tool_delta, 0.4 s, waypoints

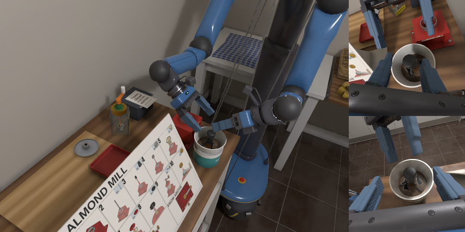R 139 604 681, 71 57 -42, -51 0 -86, 94. L 193 603 650, -72 63 29, 63 43 65, 52. Base. Camera 1628, 4 66 75, 100 -6 0

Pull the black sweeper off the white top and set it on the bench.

R501505501502500499500 L495497502491509444500 B500500500
